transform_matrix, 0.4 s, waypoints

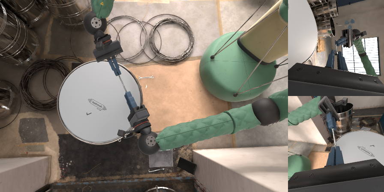R 734 -459 747, 33 78 -53, 92 -39 0, 2. L 778 -356 754, -38 -91 -16, -40 0 92, 10. Camera 827 -228 1534, -12 -10 -99, -68 74 1
right matrix: 0.202 0.923 0.329 0.734 0.487 -0.386 0.784 -0.459 0.850 0.002 -0.527 0.747; gripper: 0.002
left matrix: 0.833 -0.401 -0.381 0.778 -0.415 0.002 -0.910 -0.356 0.366 0.916 -0.165 0.754; gripper: 0.010

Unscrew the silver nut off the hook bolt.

right matrix: 0.203 0.922 0.329 0.734 0.488 -0.387 0.782 -0.461 0.849 0.001 -0.529 0.747; gripper: 0.000
left matrix: 0.474 -0.794 -0.382 0.778 -0.346 0.231 -0.909 -0.356 0.810 0.563 -0.166 0.755; gripper: 0.025
